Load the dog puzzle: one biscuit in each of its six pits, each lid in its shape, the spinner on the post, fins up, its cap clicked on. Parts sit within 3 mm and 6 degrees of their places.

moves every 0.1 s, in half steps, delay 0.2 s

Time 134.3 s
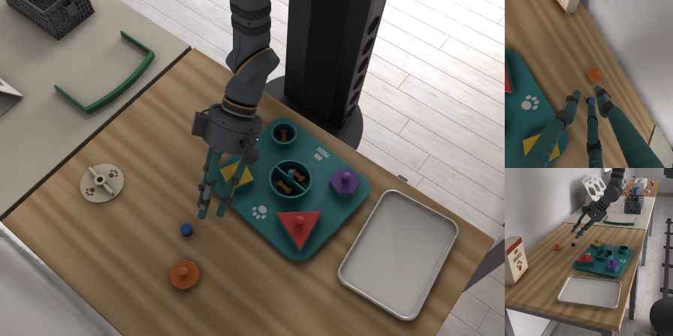C561 R476716358467574442461433437035e500608424

R491502486500538503500
R491500486500538503500
R493500488501538502500
R493502488501538502500
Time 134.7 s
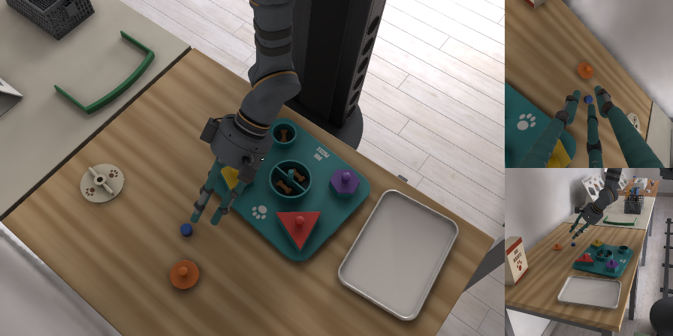C561 R475717355452574454445433450035e508609414

R493502488500538503500
R492502491500538503500
R492502491498536501500
R494502489500534500500
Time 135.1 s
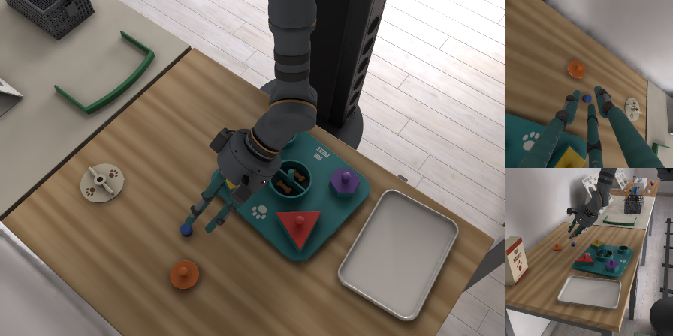C561 R473718353441575469433433467035e515612405

R496500495500522500500
hold
hold
hold
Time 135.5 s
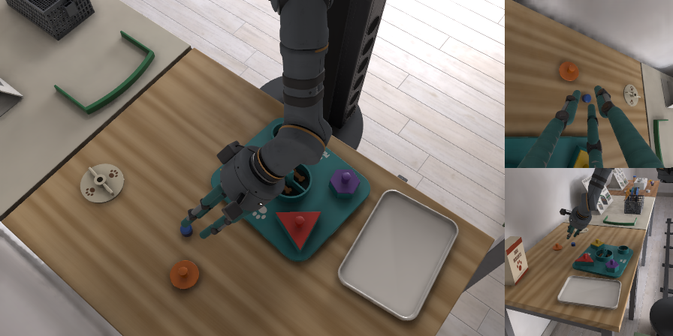C561 R472718351436575484427434483035e518616399

R496502493501504502500
R495504488501506502500
R494506484500492500500
R493504482500474500500
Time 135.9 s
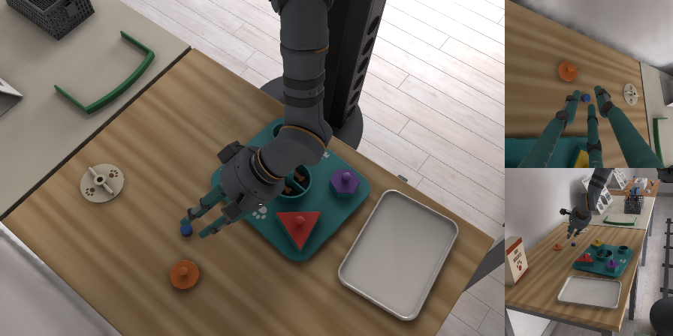C561 R471718351435575485427433484035e519617398

R490504485499464498500
R492504484499462498500
R495506481500462500500
R496506483500464500500
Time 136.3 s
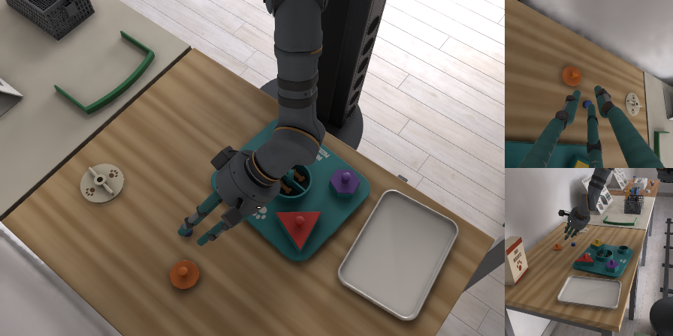C561 R470719347438574476431433473035e515617400

R494506484499464498500
R493506485499462498500
R493506485499462498500
R496506485499464498500
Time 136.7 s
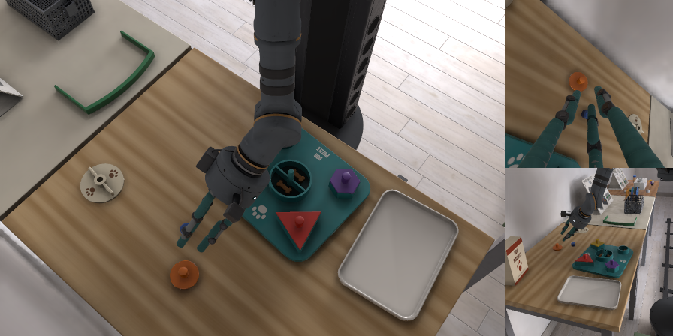C561 R469720343446574460441433456035e508616405

R497506484500464497500
R496506485500464497500
R495504488500472500500
R496502493499480498500
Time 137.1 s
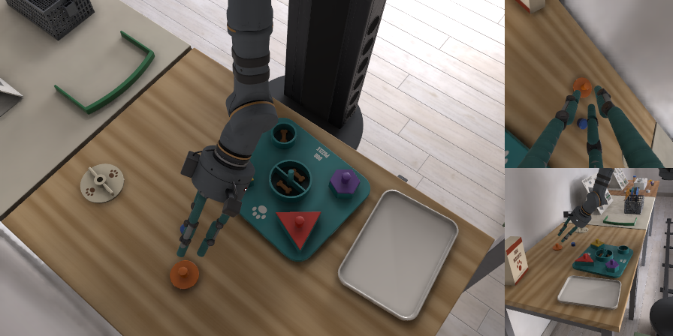C561 R468722340460574447455433441035e499617411

R501502494499488498500
R499500498
hold
hold
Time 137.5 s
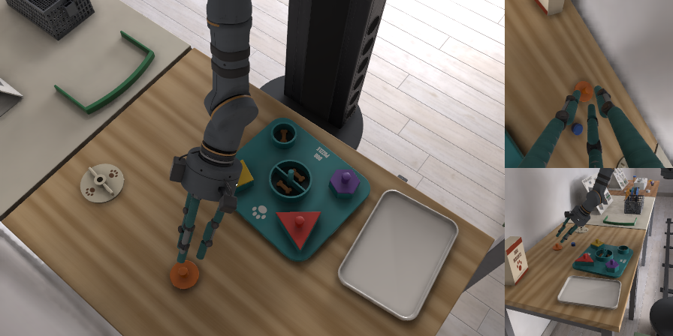C561 R467723339469574441465433434035e493619415

R491514486
R484528474500502500500
R484532472
R489526478
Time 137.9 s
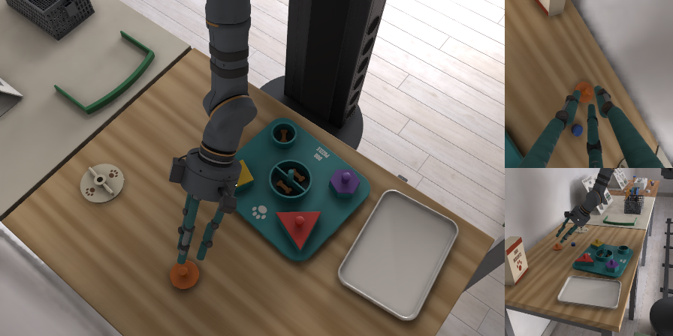C561 R466724338469574441465433435035e493621415

R490522482
R491518486498500501465
R495514491
R499508496
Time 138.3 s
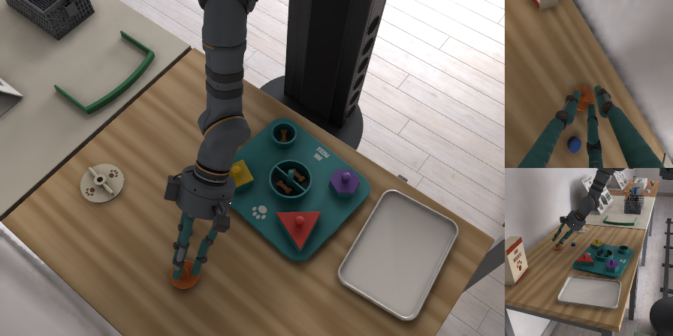C561 R464730332468575441464433435035e492628411

hold
hold
hold
R499500498
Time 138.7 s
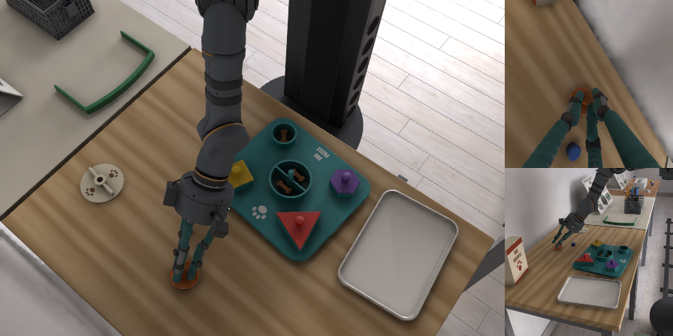C561 R463732331468574441464433435022e492630410

hold
R500500500
hold
hold
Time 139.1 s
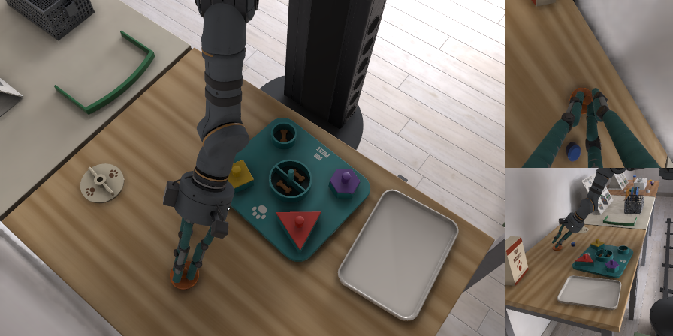C561 R463732331468574441464433435021e492630410

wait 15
R503476503
R506450511500498500500
R518436532503492503500
R532436551504484507500
R542440564500478510500e509440568
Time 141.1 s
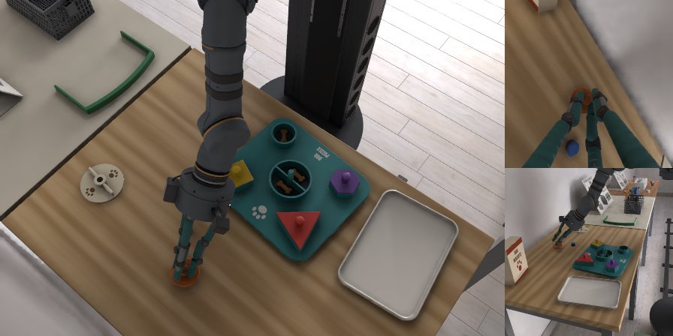C561 R464727332468574440465433435021e492625411

R546448571499476508500
R550460576498472507500
R554472578497470505500
R555484579495468504500
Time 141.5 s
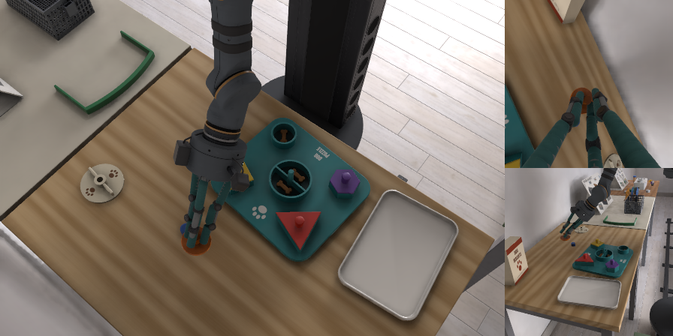C561 R472714345472572436479431431021e494612425

R556492581497466503500
R558498582500464500500
R560500582502464499500
R559504581502464499500
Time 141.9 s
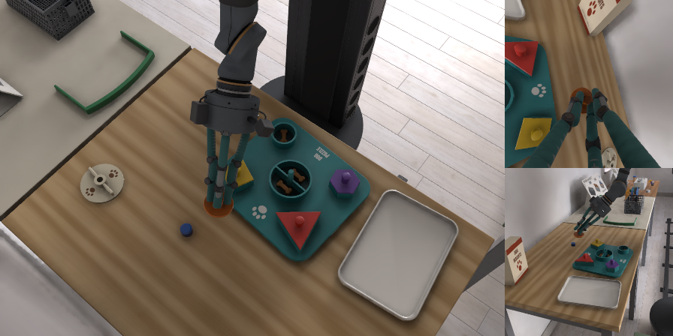C561 R484709362485569429498428431021e495606442

R555504579504464499500
R552506576506462498500
R550510573505464496500
R551518574505464493500
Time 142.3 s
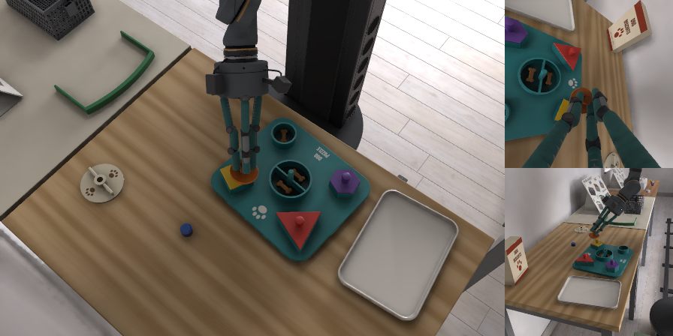C561 R496709379503570428517429432021e495602451

R552522576508466494500
R552528576509466492500
R550532573509468492500
R538530559508474494500
